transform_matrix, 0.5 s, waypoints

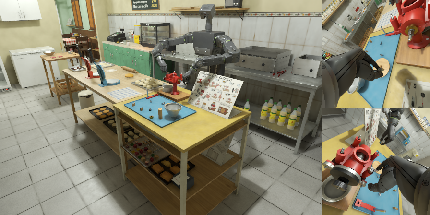R 581 -39 231, 0 1 -100, 7 100 1, 26, tips 13 16 104, 12 72 106, 6 37 62, -8 34 56, -18 33 50. L 570 244 191, -1 0 -100, -78 63 0, 3, tips 13 -28 105, 13 -49 105, 5 -38 52, -9 -36 47, -18 -35 43. Base. Camera 1752 1482 765, -54 -73 -42, -80 60 -3
right matrix: -0.997 0.073 0.001 0.581 0.073 0.997 0.007 -0.039 -0.001 0.007 -1.000 0.231; gripper: 0.026; thumb: 0.013 0.016 0.104; index: 0.012 0.072 0.106; middle: 0.006 0.037 0.062; ring: -0.008 0.034 0.056; little: -0.018 0.033 0.050
left matrix: -0.630 -0.776 -0.005 0.570 -0.776 0.630 0.001 0.244 0.002 0.005 -1.000 0.191; gripper: 0.003; thumb: 0.013 -0.028 0.105; index: 0.013 -0.049 0.105; middle: 0.005 -0.038 0.052; ring: -0.009 -0.036 0.047; little: -0.018 -0.035 0.043
base: 0.000 0.000 0.000

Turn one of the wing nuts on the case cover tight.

right matrix: -0.997 -0.073 0.003 0.566 -0.073 0.997 0.002 -0.061 -0.003 0.002 -1.000 0.230; gripper: 0.021; index: 0.012 0.061 0.105; middle: 0.006 0.036 0.062; ring: -0.008 0.034 0.055
left matrix: -0.630 -0.776 -0.005 0.570 -0.776 0.630 0.002 0.243 0.002 0.005 -1.000 0.191; gripper: 0.000; thumb: 0.015 -0.044 0.100; index: 0.016 -0.033 0.099
